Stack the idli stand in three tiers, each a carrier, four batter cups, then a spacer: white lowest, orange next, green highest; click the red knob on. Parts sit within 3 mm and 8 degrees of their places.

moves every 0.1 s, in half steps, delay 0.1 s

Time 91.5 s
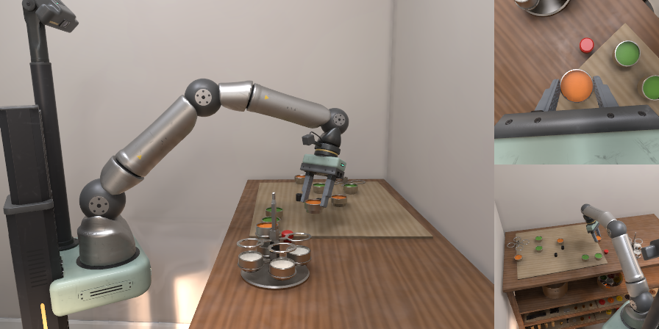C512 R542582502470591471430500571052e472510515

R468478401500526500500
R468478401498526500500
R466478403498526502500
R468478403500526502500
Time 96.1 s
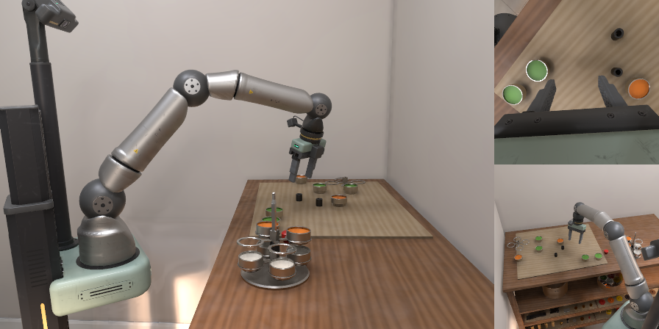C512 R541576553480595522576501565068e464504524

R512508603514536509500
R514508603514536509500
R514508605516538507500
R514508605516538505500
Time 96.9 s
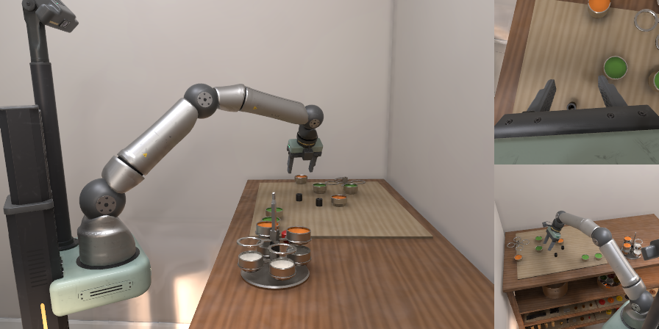C512 R547580603493584553599501511068e468514539

R514508603516536499500
R514506603516536497500
R516508603516538497500
R516508601514536497500
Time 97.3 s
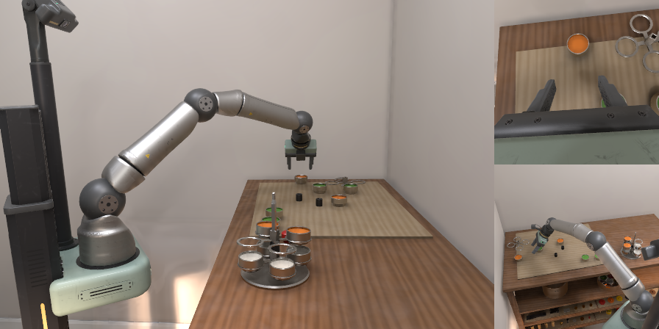C512 R550581623508578562599501486068e466516546

R515506591512532494500
R511506576512528494500
R508504552508520494500
R507502530504512496500
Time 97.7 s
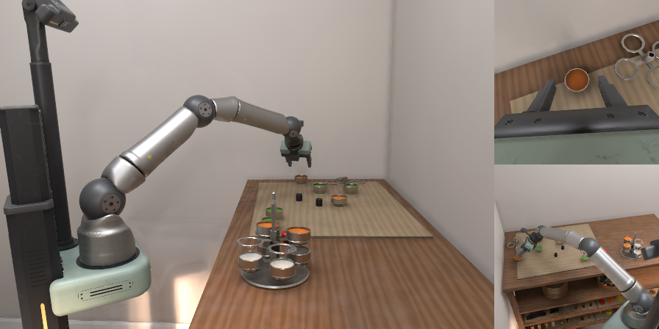C512 R552583642525572565593501464068e464521556

R503500514
hold
hold
hold
hold
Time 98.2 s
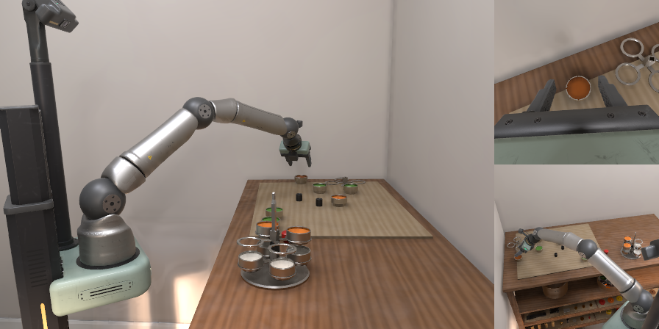C512 R553583645528571565592500461068e463523558

R504514506
R508528512
R506546512
R502556508
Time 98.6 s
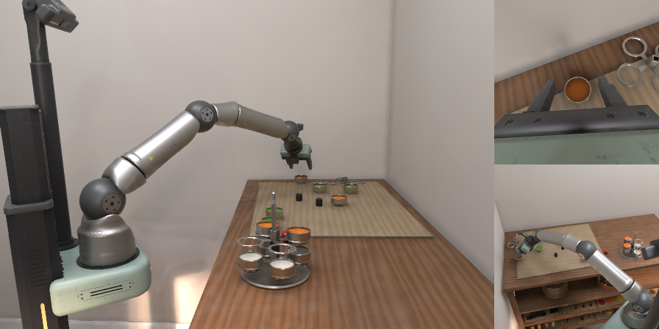C512 R554587647528571565592500461068e464525559

R502550504
R500532500
R500512500
hold
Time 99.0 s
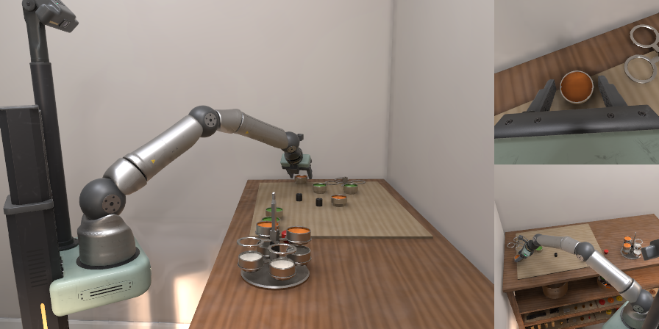C512 R554596647528571565592500461068e466529560

R500500500
R500500500500500500475
hold
hold
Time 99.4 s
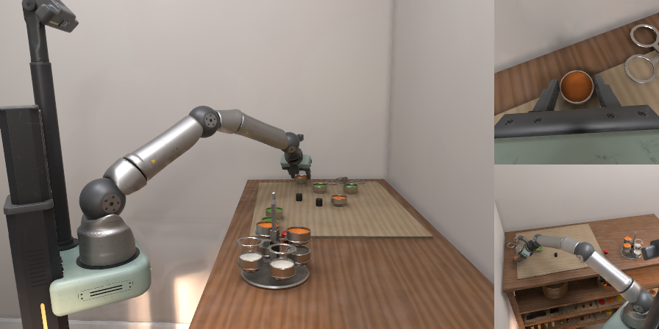C512 R554597647528571565592500461052e466530560

hold
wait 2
R500488500
R498472496
R495456484500502500500
